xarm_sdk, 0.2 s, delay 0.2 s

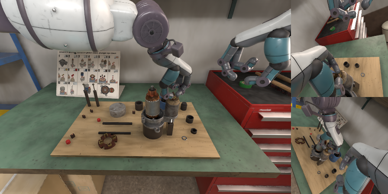R 570 -240 297, 0 0 -100, 84 54 0, 7, tips 24 39 134, 26 78 136, 9 54 93. L 652 -88 199, 0 7 -100, -60 80 6, 4, tips 24 -41 133, 27 -75 135, 9 -54 89. Base. Camera 256 2 437, 86 2 -52, 2 -100 0
right.set_servo_cartesian([569.9, -239.5, 296.8, 179.9, 0.0, 122.4])
right.set_gripper_position(47)
right.move_thumb(24.1, 39.0, 133.5)
right.move_index(26.2, 77.6, 135.7)
right.move_middle(8.8, 54.3, 92.5)
left.set_servo_cartesian([651.7, -88.2, 199.0, 176.8, 2.3, -142.9])
left.set_gripper_position(26)
left.move_thumb(23.7, -40.5, 133.4)
left.move_index(27.0, -75.2, 135.3)
left.move_middle(8.8, -53.9, 88.7)
base.move(0.0, 0.0, 0.0)

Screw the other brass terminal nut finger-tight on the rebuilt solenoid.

right.set_servo_cartesian([570.2, -239.3, 296.8, 179.9, 0.0, 122.4])
right.move_thumb(24.2, 39.0, 133.5)
right.move_index(26.0, 77.5, 135.6)
right.move_middle(8.8, 54.4, 92.7)
left.set_servo_cartesian([651.7, -88.1, 199.0, 176.9, 2.4, -143.0])
left.set_gripper_position(1)
left.move_thumb(23.6, -44.5, 133.4)
left.move_index(26.5, -72.2, 135.3)
left.move_middle(8.8, -53.8, 92.6)
